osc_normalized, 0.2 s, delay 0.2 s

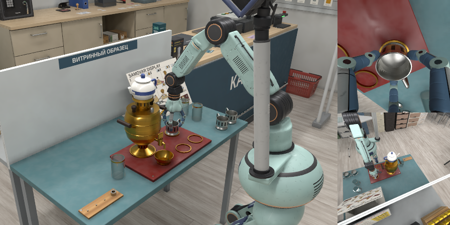R 463 12 48, 0 1 -100, 47 -88 -1, 60, tips 0 -38 146, 33 19 146, -33 19 146. Base. Camera -483 1224 879, 56 -70 -44, -77 -64 3

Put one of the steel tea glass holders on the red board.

[0.000, 0.000, 0.000, 0.000, 0.000, 0.000, 0.03, 0.000, -0.027, 0.001, 0.015, 0.007, 0.000, -0.011, 0.007, -0.003, 0.000, 0.000, 0.000]
